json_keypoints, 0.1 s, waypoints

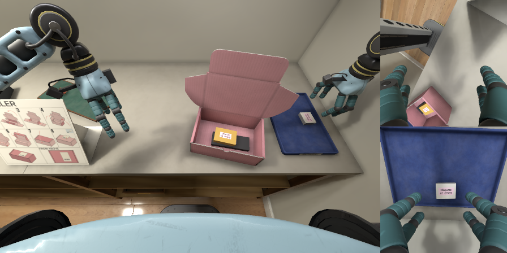R 481 -485 111, -1 2 -100, 100 4 -1, 68, tips 19 -42 131, 19 42 131, -19 42 131, -19 -42 131. L 371 211 184, -29 -17 -94, 81 47 -34, 112, tips 19 66 131, 19 -66 131, -19 -66 131, -19 66 131. Base. Head 0 58. Camera 123 -1 535, 53 0 -85, 0 -100 0
{"right": {"points": [482.7, -486.6, 231.4, 437.3, -486.7, 111.8, 525.5, -482.8, 110.9], "thumb": [18.6, -42.1, 130.9], "index": [18.6, 42.3, 131.1], "middle": [-18.6, 41.9, 131.1], "ring": [-18.6, -41.8, 131.2]}, "left": {"points": [406.7, 231.6, 296.5, 424.8, 241.6, 161.2, 317.7, 179.8, 206.4], "thumb": [18.6, 65.9, 131.4], "index": [18.6, -66.4, 131.2], "middle": [-18.6, -66.1, 130.9], "ring": [-18.6, 66.3, 130.9]}, "base": [0.0, 0.0, 0.000], "head": [-0.001, 1.011]}

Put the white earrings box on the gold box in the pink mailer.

{"right": {"points": [491.0, -490.6, 197.4, 446.9, -492.4, 77.5, 534.7, -488.4, 77.4], "thumb": [18.6, -42.9, 130.8], "index": [18.6, 42.1, 131.1], "middle": [-18.6, 42.1, 131.1], "ring": [-18.6, -42.5, 131.2]}, "left": {"points": [406.7, 232.7, 296.3, 424.4, 242.8, 160.9, 317.7, 180.4, 206.3], "thumb": [18.6, 65.1, 130.9], "index": [18.6, -66.3, 131.2], "middle": [-18.6, -66.0, 131.0], "ring": [-18.6, 66.2, 131.0]}, "base": [-0.1, 0.1, 0.000], "head": [0.007, 1.006]}
